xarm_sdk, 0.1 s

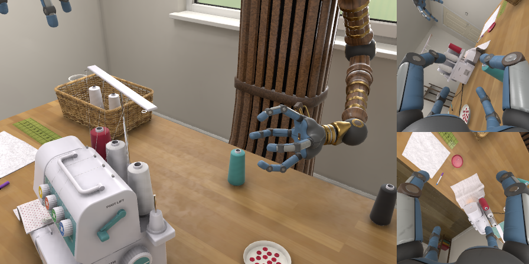R 759 -256 1271, 0 0 -100, 0 100 0, 195, tips 0 -110 179, 109 0 179, 0 109 179, -109 0 179. L 395 211 918, 78 -63 2, -60 -75 -28, 113, tips 0 67 179, 67 0 178, 0 -67 179, -67 0 179. Camera 1208 624 1457, -68 -54 -50, -62 78 0
right.set_servo_cartesian([759.2, -255.7, 1271.1, 180.0, -0.2, 180.0])
right.set_gripper_position(850)
right.move_thumb(0.0, -109.6, 178.9)
right.move_index(109.4, 0.0, 179.0)
right.move_middle(0.0, 109.4, 179.0)
right.move_ring(-109.4, 0.0, 179.0)
left.set_servo_cartesian([394.6, 211.2, 918.2, -85.9, -73.7, -133.1])
left.set_gripper_position(494)
left.move_thumb(0.0, 66.5, 178.7)
left.move_index(66.7, 0.2, 178.5)
left.move_middle(-0.1, -66.6, 178.9)
left.move_ring(-66.5, 0.0, 178.8)

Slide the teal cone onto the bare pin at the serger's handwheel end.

right.set_servo_cartesian([759.2, -255.7, 1271.1, 180.0, -0.1, 180.0])
left.set_servo_cartesian([375.9, 203.8, 895.3, -92.9, -62.9, -128.1])
left.set_gripper_position(498)
left.move_thumb(0.0, 66.1, 178.6)
left.move_index(67.2, 0.2, 178.5)
left.move_middle(0.1, -67.8, 178.9)
left.move_ring(-66.3, -0.2, 178.8)
